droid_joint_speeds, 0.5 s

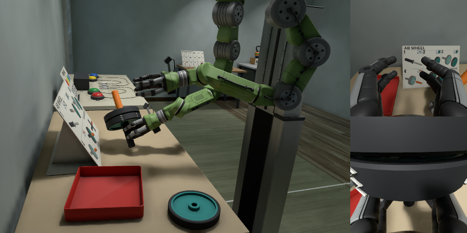R joints -29 -10 7 85 -41 -51 -158, 554 -94 78, 85 -17 -50, -42 -80 -44, 23, tips 19 -19 146, 18 20 146, -18 20 146, -18 -20 146. L joints -25 -41 48 99 135 39 -66, 550 64 324, 97 -11 -21, -11 -99 0, 52, tips 18 34 146, 18 -34 147, -18 -34 147, -18 34 147. Torso joints 829. Base. Camera 737 1020 536, -32 -90 -31, -95 31 7

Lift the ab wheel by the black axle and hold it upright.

[0.19, 0.17, -0.23, -0.25, -1.19, 0.53, 0.22, 0.94, 0.000, 0.000, 0.000, 0.000, 0.000, 0.000, 0.000, 0.000, 0.000, 0.000, 0.000, 0.000, -0.62, 0.42, -0.23, -0.29, -0.87, 0.45, 0.63, 0.59, 0.000, 0.000, 0.000, 0.000, 0.000, 0.000, 0.000, 0.000, 0.000, 0.000, 0.000, 0.000, 0.000, 0.000, 0.000, 0.000]
